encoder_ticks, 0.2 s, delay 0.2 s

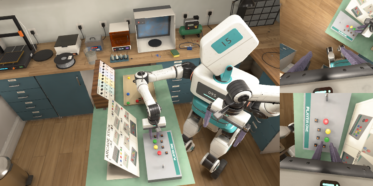R joints 90 35 -83 97 -89 97 11, 473 -151 910, 0 0 -100, 78 -63 0, 29. L joints 157 23 -127 76 -33 104 -140, 404 177 1223, 0 0 -100, 0 -100 0, 128. Torso joints 305. Base. Camera 924 288 1951, -45 -53 -72, -71 70 -7
3071,2452,1105,3155,1032,3148,2173,29,3832,2315,599,2917,1667,3235,450,128,305,0,0,2048

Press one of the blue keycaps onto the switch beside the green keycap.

3074,2644,1136,3332,1069,3173,2161,35,3832,2315,599,2917,1667,3235,450,128,305,0,0,2048
